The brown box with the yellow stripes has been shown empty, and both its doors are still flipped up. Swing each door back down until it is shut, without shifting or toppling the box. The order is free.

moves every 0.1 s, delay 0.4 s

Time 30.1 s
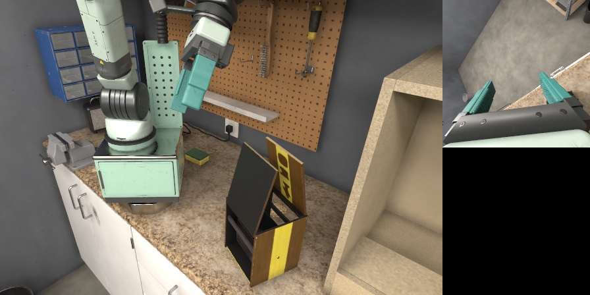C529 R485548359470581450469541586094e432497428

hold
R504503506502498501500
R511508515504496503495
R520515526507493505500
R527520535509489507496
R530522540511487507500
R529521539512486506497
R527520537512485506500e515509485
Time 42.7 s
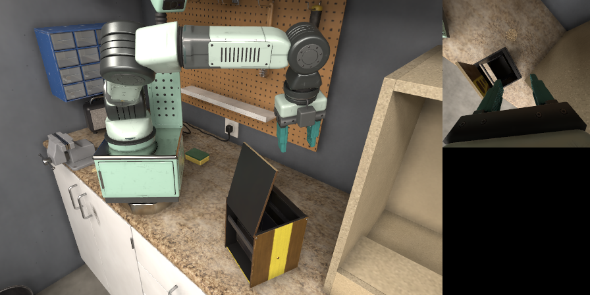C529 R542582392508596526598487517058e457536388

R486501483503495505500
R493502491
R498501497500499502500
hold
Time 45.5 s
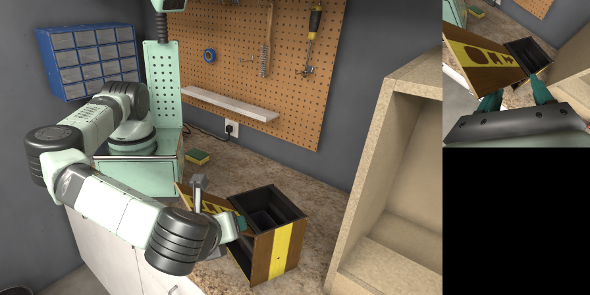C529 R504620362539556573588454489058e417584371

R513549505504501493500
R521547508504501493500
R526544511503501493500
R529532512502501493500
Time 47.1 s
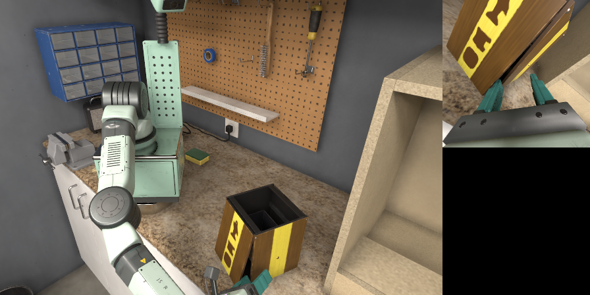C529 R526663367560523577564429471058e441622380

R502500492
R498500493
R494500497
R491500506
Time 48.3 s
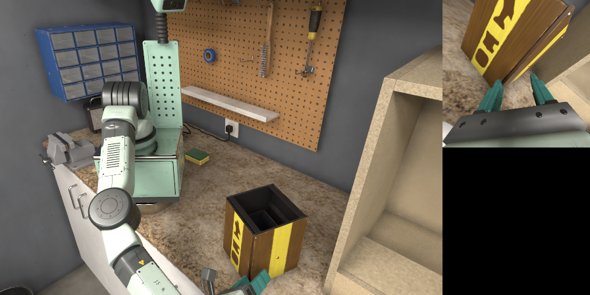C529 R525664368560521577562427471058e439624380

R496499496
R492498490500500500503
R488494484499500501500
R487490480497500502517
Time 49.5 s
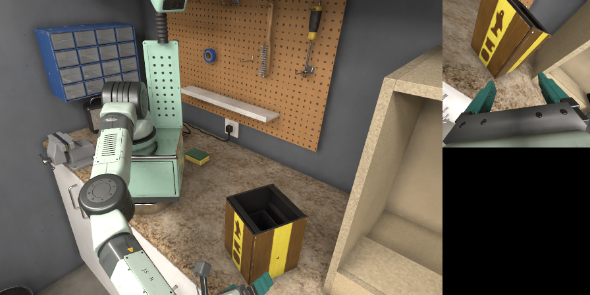C529 R519647351556543571572433483094e438606374

R500488493496500503500
hold
hold
hold
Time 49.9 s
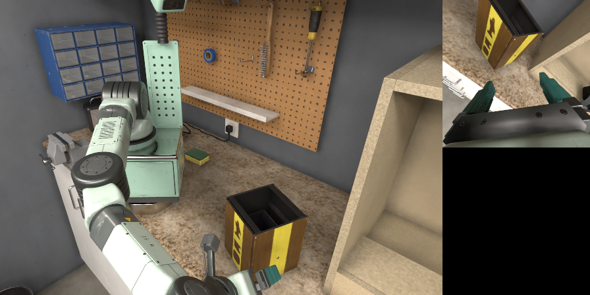C529 R519634344550560563580441493094e440592371

hold
hold
hold
hold
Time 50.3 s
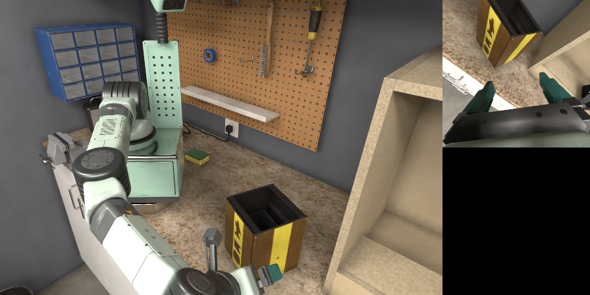C529 R519633343549561562581441494094e441591371

hold
hold
hold
hold
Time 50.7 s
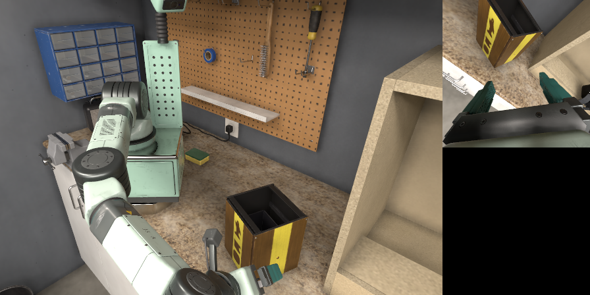C529 R519633343549561562580441494094e441591371

hold
hold
hold
hold
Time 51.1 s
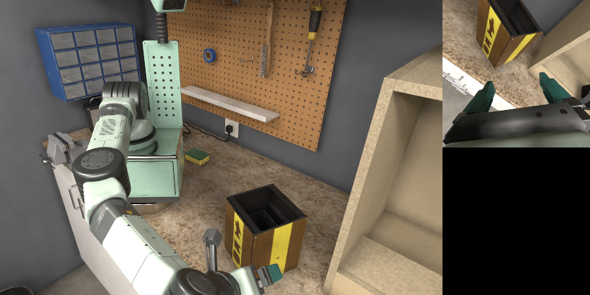C529 R519633343549561562580441494094e441591371

done
